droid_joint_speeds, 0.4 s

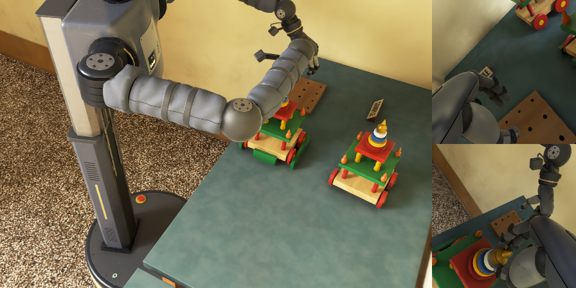R joints 85 14 -89 84 103 -57 -31, 492 102 257, 0 -1 -100, -10 100 -1, 16, tips 13 33 123, 24 65 125, 5 62 124, -9 40 62, -21 40 56. L joints 50 67 -61 94 78 -45 -6, 560 350 152, 0 0 -100, -88 48 0, 40, tips 15 -19 124, 24 -74 125, 7 -74 125, -10 -40 66, -22 -39 59. Torso joints 783. Base. Camera 447 -990 1101, -10 69 -71, 99 15 0

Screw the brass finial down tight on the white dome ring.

[0.21, 0.09, -0.28, 0.58, -1.27, 0.20, 2.45, 0.99, 0.001, -0.025, 0.014, 0.002, 0.015, 0.006, 0.002, 0.012, 0.007, 0.000, 0.000, -0.005, -0.001, 0.000, -0.006, 0.00, 0.00, 0.00, 0.00, 0.00, 0.00, 0.00, 0.59, 0.000, 0.000, 0.000, 0.000, 0.000, 0.000, 0.000, 0.000, 0.000, 0.000, 0.000, 0.000, 0.000, 0.000, 0.000, -0.002, 0.000, 0.000, 0.000]
